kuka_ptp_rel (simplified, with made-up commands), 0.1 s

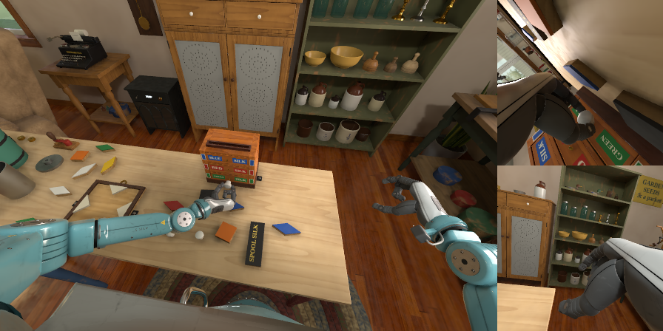R joints -14 25 14 125 35 -40 30, 452 -309 202, 51 43 -74, 85 -35 38, 41, tips 15 8 124, 15 85 125, 6 43 74. L joints 33 42 -79 89 -73 -21 29, 504 151 52, 98 4 -20, 1 97 26, 12, tips 15 -27 124, 15 -63 125, 7 -45 62. Torso joints 379. Base. Camera 121 12 651, 64 10 -76, 15 -99 0

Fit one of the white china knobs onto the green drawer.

R: GRIP(41.5)
L: PTP_REL {A1 0.20, A2 -0.03, A3 0.14, A4 -0.23, A5 -0.11, A6 0.31, A7 0.26}
L: GRIP(0.0)
